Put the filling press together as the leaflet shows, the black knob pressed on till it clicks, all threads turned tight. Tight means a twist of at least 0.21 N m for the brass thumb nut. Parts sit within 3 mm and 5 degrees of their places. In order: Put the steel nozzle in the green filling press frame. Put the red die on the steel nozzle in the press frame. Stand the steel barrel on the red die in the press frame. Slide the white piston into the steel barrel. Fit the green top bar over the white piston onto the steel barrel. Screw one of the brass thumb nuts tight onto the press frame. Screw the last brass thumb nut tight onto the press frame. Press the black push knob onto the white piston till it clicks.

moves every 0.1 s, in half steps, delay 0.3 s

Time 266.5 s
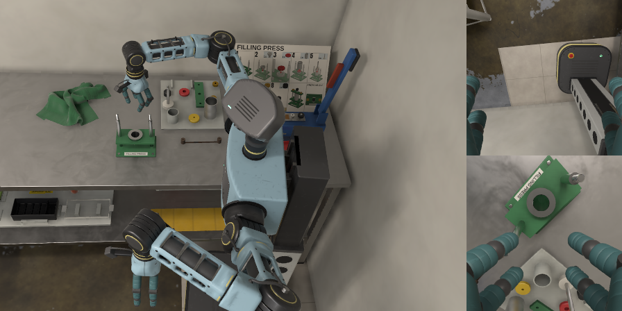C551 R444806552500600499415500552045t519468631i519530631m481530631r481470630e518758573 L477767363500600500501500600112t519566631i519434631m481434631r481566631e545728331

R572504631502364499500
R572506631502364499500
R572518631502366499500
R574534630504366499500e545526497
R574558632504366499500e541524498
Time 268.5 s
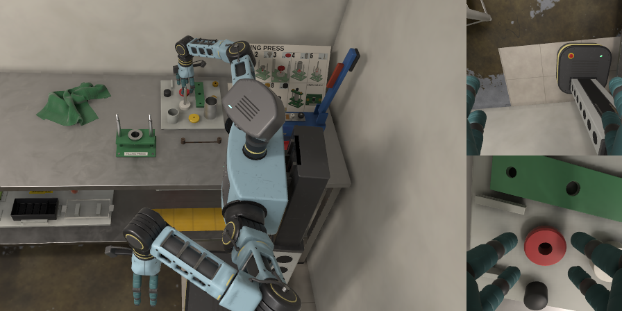C551 R481853622500600500536500407047t518468632i519532631m481531631r481468631e534768575 L477767363500600500501500600112t519566631i519434631m481434631r481566631e545728331

R500490500500514500500
R500480500500534500500
R500474500500568500500
R501474497500598500500
R501482497500622500500
R501490497500634500500
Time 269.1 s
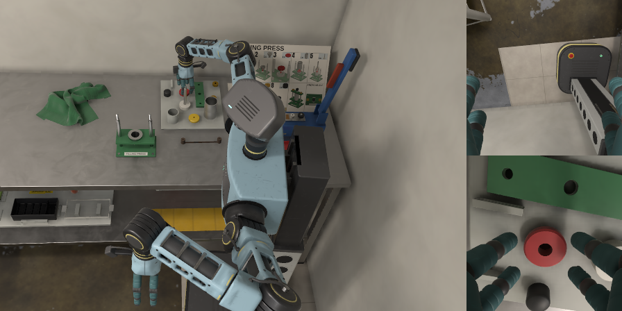C551 R481851622500600500525500403047t518468632i519532631m481531631r481468631e535768576 L477767363500600500501500600112t519566631i519434631m481434631r481566631e545728331

R502498499500640500500
R500500500500642500500
R502502499500642500500
R499500498500642500500
R501500497500642500500
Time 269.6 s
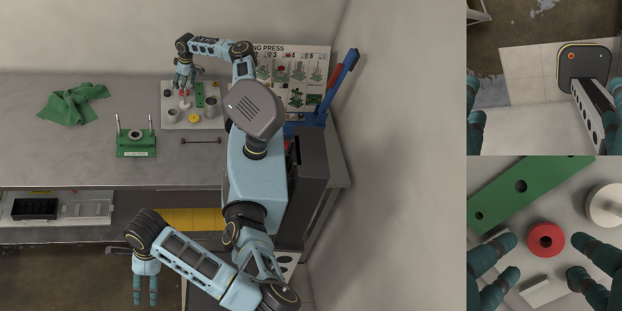C551 R481848622500600500440500420047t518468632i519532631m481531631r481468631e536767576 L477767363500600500501500600112t519566631i519434631m481434631r481566631e545728331

R499500498500642500500
R501502497500642500500
R502504499501640502500
R502512499501636502500
R502520499500628500500
